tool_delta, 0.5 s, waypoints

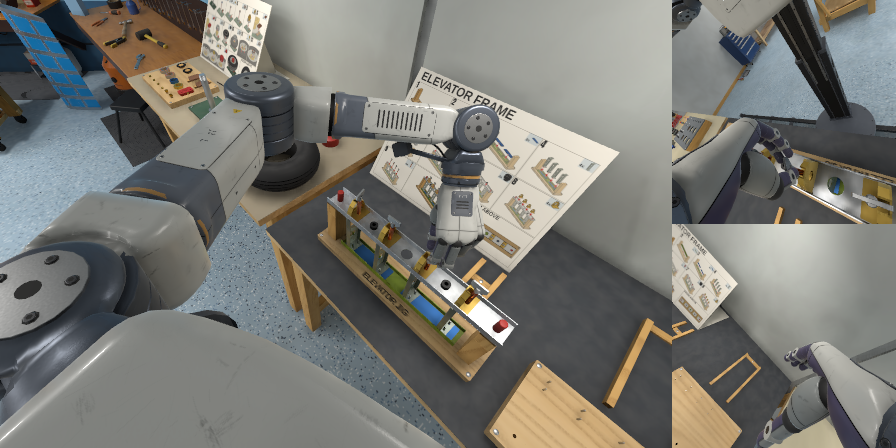R 580 144 -53, 0 100 0, 56 0 83, 96, tips 15 -12 123, 21 106 124, 4 106 125, -13 107 122, -28 104 102. L 187 471 304, -1 100 1, 6 -1 100, 15, tips 19 -34 124, 24 -64 125, 6 -63 125, -10 -40 64, -22 -40 56. Base. Camera 701, 0 79 62, 100 0 0

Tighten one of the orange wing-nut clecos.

R501500500 L499500500500500500513t492510501i500499500m500498501r500500501l501501504
